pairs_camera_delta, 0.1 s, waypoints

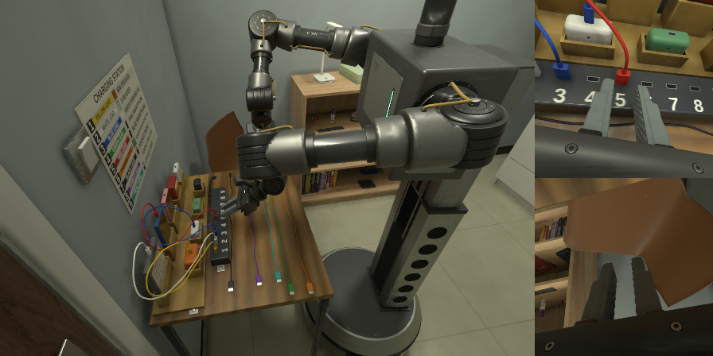R -29 -153 1139, -3 36 93, -99 13 -8, 18. L -142 109 911, -80 48 36, -2 -63 78, 22. Base. Camera 728, -4 -77 -63

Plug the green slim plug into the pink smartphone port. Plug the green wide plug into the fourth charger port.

R: position x=+1 y=+1 z=+0 rotation rx=-0.3 ry=-0.2 rz=+0.8 | L: position x=+36 y=-5 z=-34 rotation rx=-10.4 ry=+14.3 rz=-1.5 | base forward=+0 left=+0 turn_left=+0.1
